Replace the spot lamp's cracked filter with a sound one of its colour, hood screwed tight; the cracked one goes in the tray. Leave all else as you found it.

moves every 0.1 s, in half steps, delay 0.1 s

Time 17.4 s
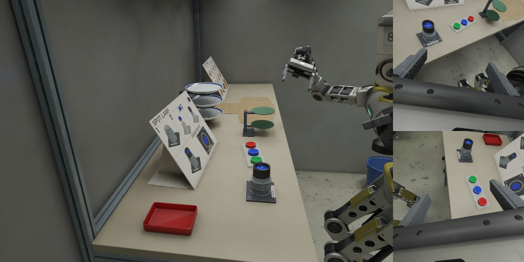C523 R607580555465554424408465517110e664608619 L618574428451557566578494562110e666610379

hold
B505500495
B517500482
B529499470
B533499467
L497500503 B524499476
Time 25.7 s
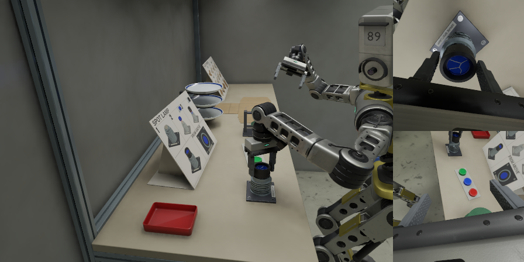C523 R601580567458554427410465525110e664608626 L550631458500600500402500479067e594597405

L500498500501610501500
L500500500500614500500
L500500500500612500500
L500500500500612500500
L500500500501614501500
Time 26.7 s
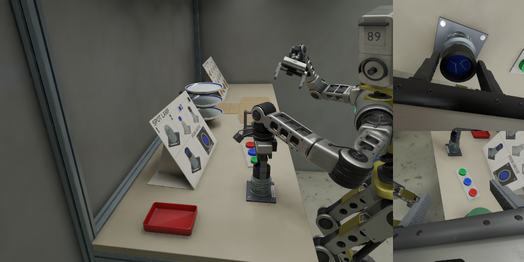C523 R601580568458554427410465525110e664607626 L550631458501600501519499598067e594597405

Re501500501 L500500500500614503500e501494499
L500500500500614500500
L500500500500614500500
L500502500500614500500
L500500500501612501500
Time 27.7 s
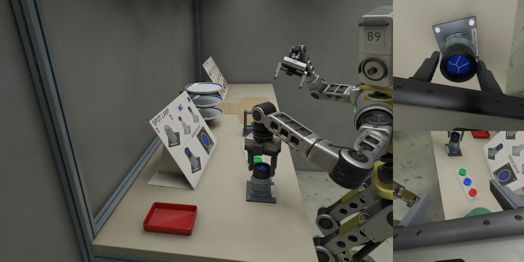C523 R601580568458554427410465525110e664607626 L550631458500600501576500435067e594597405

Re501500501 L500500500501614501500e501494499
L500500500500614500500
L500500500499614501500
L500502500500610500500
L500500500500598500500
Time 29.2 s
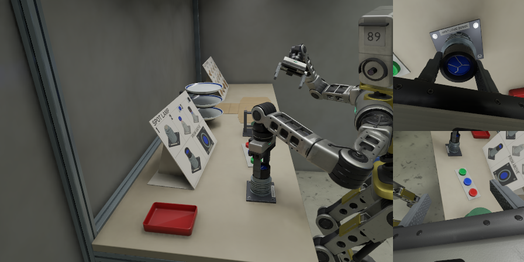C523 R601580568458554427410465525110e664607626 L550631458501600500439501421058e594597405

hold
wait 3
L500500500500454500500
L500500500500406500500
L500500500500388500500
L500500500500388500500
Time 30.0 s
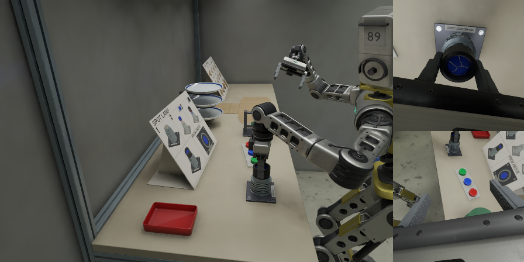C523 R601580568458554427410465525110e664607626 L550631458500600501478501402058e594597405

Re501500501 L500500500500386500500e501494499
Re494504497 L500500500499386499500
L500500500499386499500
L500500500499386499500
L500500500499388499500
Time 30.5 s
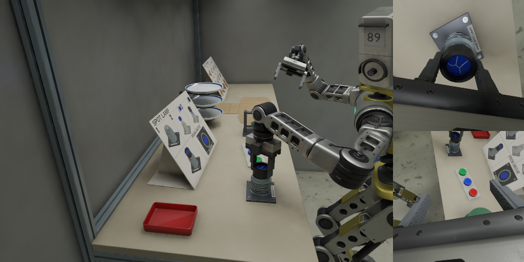C523 R601580567458554427410465525110e664608626 L550631458500600501574501432058e594597404

L500500500500388497500
L500500500500386497500e501496501
L500500500500386497500
L500500500500386497500
L500500500500386497500
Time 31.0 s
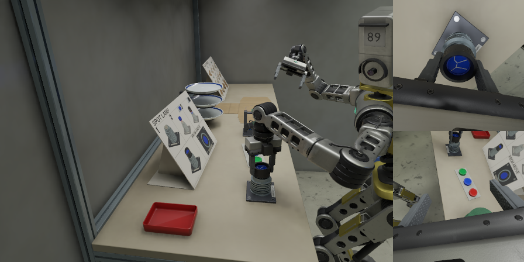C523 R601580567458554427410465525110e664608626 L550631458499600500596501529058e594597404

L500500500500386497500
L500500500501386499500
L500500500501388499500
L500500500501388499500e503496500
L500500500501386499500
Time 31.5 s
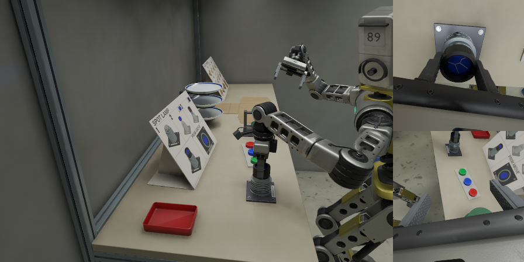C523 R601580568458554427410465525110e664608626 L550631458500600500523500597058e594597405

L500500500501386499500
L500500500501386499500
L500500500501386499500
L500500500503386500500
L500500500503386500500
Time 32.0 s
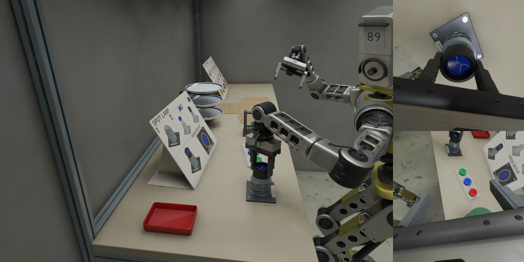C523 R601580568458554427410465525110e664608626 L550631458500600500420500560058e594597405

L500500500501388499500
L500500500500390500500e503494500
L500500500500402500500
L500500500500420500510
L500500500500454500500
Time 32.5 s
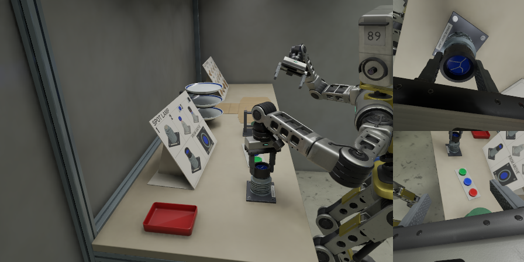C523 R601580567458554427410465525110e664607626 L550631458500600500402500479060e594596405

hold
hold
L500500500500508500500
L500500500501546501500
L500500500501588501500
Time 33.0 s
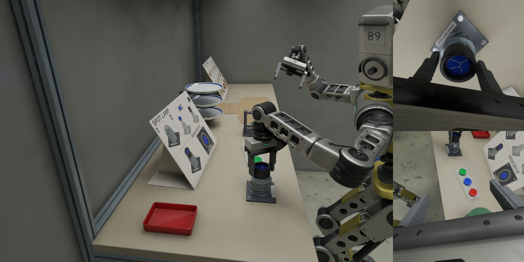C523 R601580568458554427410465525110e664608626 L550631458500600500404500472068e594596405

L500500500500610500500
L500500500500614500500
L500500500500614500500
L500500500500612500500
L500500500501612501500
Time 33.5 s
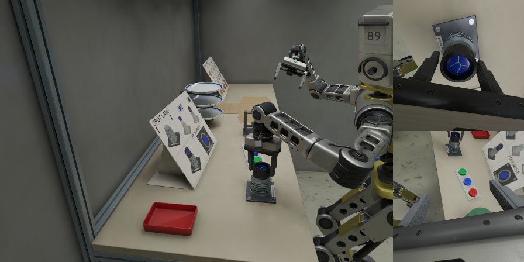C523 R601580567458554427410465525110e664607626 L550631458501600500425500566068e594597405

L500500500501614501500
Re499500501 L500500500501614501500e501494499
L500500500500614500500
L499498499499612501500
L500500500500612500500
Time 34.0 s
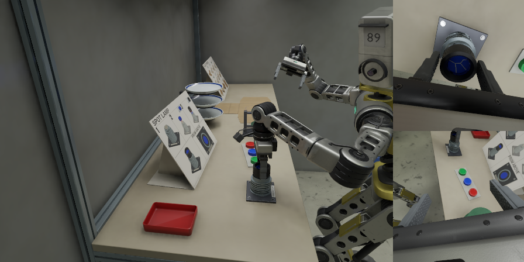C523 R601580568458554427410465525110e664608626 L550631458501600501519499598068e594597405

L500500500501614501500
L500500500501614501500
L500500500500614500500
L500500500500614500500
L500500500501612501500
